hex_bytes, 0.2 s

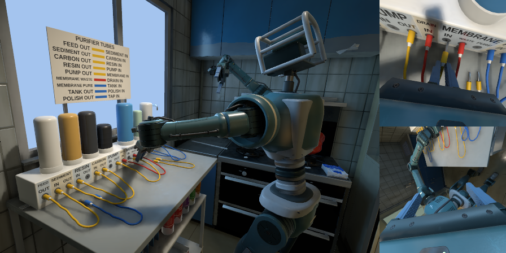R 161 -8 1116, -28 69 -67, 22 72 65, 110. L -247 382 913, -43 88 21, 44 0 90, 12. Base. Camera 431, 1 22 98, 100 -4 0

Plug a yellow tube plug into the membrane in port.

8008008008008008000007FD8008008018457F6FFF800800800
